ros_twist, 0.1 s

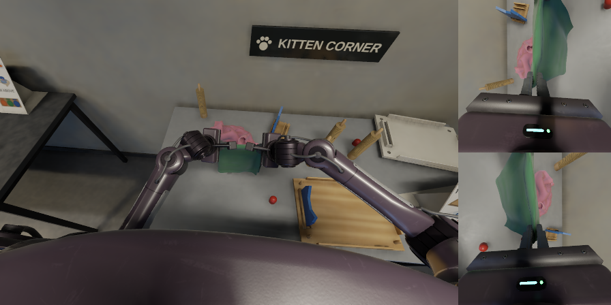R 514 -71 285, 55 25 -79, 82 0 57, 9. L 513 77 286, 56 -24 -79, -82 0 -57, 8. Base. Camera 124 8 878, 52 5 -85, 10 -100 0

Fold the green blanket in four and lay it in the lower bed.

right_twist: {linear: {x: 0.000, y: 0.000, z: 0.000}, angular: {x: 0.00, y: 0.00, z: 0.00}}
right_gripper: {position: 0.007}
left_twist: {linear: {x: 0.000, y: 0.000, z: 0.000}, angular: {x: 0.00, y: 0.00, z: 0.00}}
left_gripper: {position: 0.006}
cmd_vel: {linear: {x: 0.000, y: -0.228}, angular: {z: 0.00}}
